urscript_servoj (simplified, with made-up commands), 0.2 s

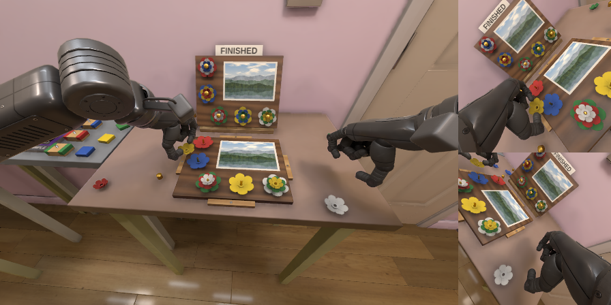R joints 129 67 -82 126 -91 78 -140, 472 -218 913, 0 0 -100, 93 36 0, 27, tips 16 18 107, 16 76 108, 6 43 75, -10 40 66, -22 39 59. L joints 117 46 -75 116 76 -85 52, 532 130 901, 0 1 -100, -95 31 0, 15, tips 17 -25 107, 17 -68 108, 6 -43 73, -9 -40 65, -21 -39 58. Torso joints 103. Base. Head 3 26. Camera 239 4 1169, 73 5 -68, 5 -100 -2
right: servoj([2.2457, 1.1692, -1.4336, 2.1965, -1.5812, 1.3687, -2.4358])
right: rq_move(184)
right: set_thumb([0.016, 0.018, 0.107])
right: set_index([0.016, 0.076, 0.108])
right: set_middle([0.006, 0.043, 0.075])
right: set_ring([-0.010, 0.040, 0.066])
right: set_little([-0.022, 0.039, 0.059])
left: servoj([2.0413, 0.8037, -1.3034, 2.0209, 1.3305, -1.4760, 0.9090])
left: rq_move(214)
left: set_thumb([0.017, -0.025, 0.107])
left: set_index([0.017, -0.068, 0.108])
left: set_middle([0.006, -0.043, 0.073])
left: set_ring([-0.009, -0.040, 0.065])
left: set_little([-0.021, -0.039, 0.058])
set_torso([0.103])
set_base([0.000, 0.000, 0.0000])
set_head([0.0508, 0.4487])

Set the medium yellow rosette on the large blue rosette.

right: set_index([0.016, 0.077, 0.108])
right: set_little([-0.022, 0.039, 0.060])
left: servoj([2.0362, 0.7725, -1.2964, 2.0086, 1.3396, -1.4627, 0.8871])
left: rq_move(215)
left: set_index([0.017, -0.067, 0.107])
left: set_middle([0.006, -0.043, 0.072])
left: set_ring([-0.010, -0.040, 0.065])
set_base([0.000, 0.000, -0.0001])
set_head([0.0529, 0.4487])
